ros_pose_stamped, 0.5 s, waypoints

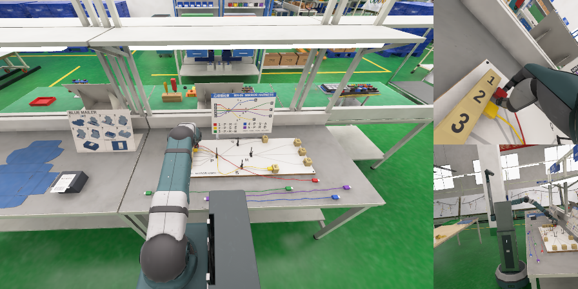R 54 -724 868, -2 0 -100, 1 -100 0, 7, tips 15 31 124, 15 61 125, 7 45 63. Base. Head -92 46. Camera -63 92 1709, -2 -70 -72, -100 3 0
pose: {position: {x: 0.0543, y: -0.7238, z: 0.8679}, orientation: {x: 1.000, y: 0.003, z: -0.012, w: 0.002}}
gripper: {position: 0.0068}
thumb: {thumb_x: 0.0148, thumb_y: 0.0312, thumb_z: 0.1241}
index: {index_x: 0.0154, index_y: 0.0611, index_z: 0.1254}
middle: {middle_x: 0.0065, middle_y: 0.0448, middle_z: 0.0628}
base: {forward: 0.0000, left: 0.0000, turn_left: 0.000}
head: {pan: -1.600, tilt: 0.798}

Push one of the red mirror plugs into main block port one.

pose: {position: {x: 0.0728, y: -0.7157, z: 0.8651}, orientation: {x: 1.000, y: 0.017, z: -0.012, w: 0.000}}
gripper: {position: 0.0000}
thumb: {thumb_x: 0.0206, thumb_y: 0.0671, thumb_z: 0.1070}
index: {index_x: 0.0226, index_y: 0.0256, index_z: 0.1061}
base: {forward: -0.0001, left: 0.0000, turn_left: -0.001}
head: {pan: -1.598, tilt: 0.798}
